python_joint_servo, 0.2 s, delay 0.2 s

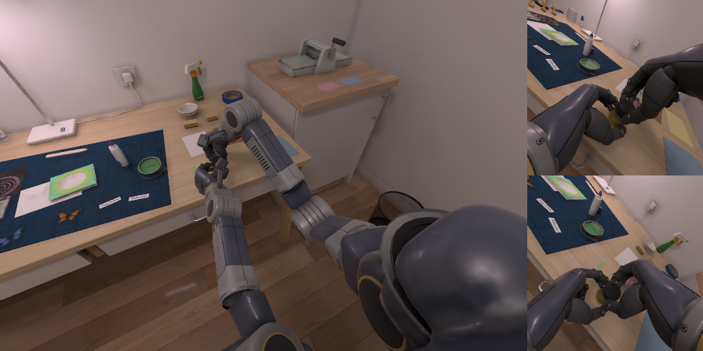R joints 14 51 -24 78 27 -86 -4, 627 -141 100, 2 3 -100, 94 35 3, 28, tips 14 26 124, 24 69 125, 6 68 125, -10 43 56, -22 42 51. L joints -80 58 84 68 -89 -16 107, 624 -136 64, 66 -61 -43, -68 -74 0, 36, tips 16 -21 124, 24 -72 125, 6 -72 125, -10 -42 56, -22 -42 51. Torso joints 453. Camera 105 -39 565, 61 -32 -72, -46 -89 0
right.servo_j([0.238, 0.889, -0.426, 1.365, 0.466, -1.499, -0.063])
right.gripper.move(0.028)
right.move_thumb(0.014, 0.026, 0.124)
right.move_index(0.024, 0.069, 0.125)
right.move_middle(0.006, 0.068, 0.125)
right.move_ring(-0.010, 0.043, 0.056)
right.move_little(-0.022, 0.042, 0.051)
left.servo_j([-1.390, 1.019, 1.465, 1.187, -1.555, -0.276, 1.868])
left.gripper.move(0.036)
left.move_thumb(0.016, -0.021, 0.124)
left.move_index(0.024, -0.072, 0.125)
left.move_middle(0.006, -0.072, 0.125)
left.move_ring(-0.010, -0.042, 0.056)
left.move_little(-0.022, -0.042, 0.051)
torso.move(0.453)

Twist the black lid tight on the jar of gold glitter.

right.servo_j([0.193, 0.871, -0.439, 1.409, 0.287, -1.528, 0.194])
right.gripper.move(0.013)
right.move_thumb(0.019, 0.056, 0.113)
right.move_index(0.021, 0.053, 0.120)
right.move_middle(0.006, 0.054, 0.120)
right.move_ring(-0.011, 0.043, 0.056)
left.servo_j([-1.339, 0.952, 1.196, 1.013, -1.937, -0.659, 2.495])
left.gripper.move(0.022)
left.move_thumb(0.018, -0.053, 0.113)
left.move_index(0.022, -0.055, 0.121)
left.move_middle(0.005, -0.056, 0.119)
left.move_ring(-0.011, -0.042, 0.057)
